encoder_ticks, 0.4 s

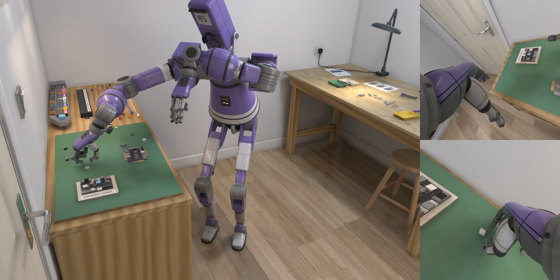R joints 100 51 -70 72 41 -76 73, 646 -415 29, 0 0 -100, 66 -75 0, 12, tips 17 28 106, 17 66 108, 7 44 74, -10 40 66. L joints 132 16 -78 99 66 -98 79, 532 -39 250, 0 0 -100, -100 0 0, 96, tips 15 12 123, 21 -106 124, 4 -106 125, -13 -107 122. Torso joints 364. Base. Camera 1662 457 766, -84 -28 -46, -32 95 0
3181,2624,1255,2873,2514,1178,2878,12,17,28,106,17,66,108,7,44,74,-10,40,66,3553,2232,1164,3175,2800,934,2942,96,15,12,123,21,-106,124,4,-106,125,-13,-107,122,364,0,0,2048

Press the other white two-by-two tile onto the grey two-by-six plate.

3167,2591,1252,2825,2502,1210,2873,12,17,28,106,17,67,108,7,44,74,-10,40,66,3553,2232,1164,3175,2800,933,2942,96,15,12,123,21,-106,124,4,-106,125,-13,-107,122,364,0,0,2048
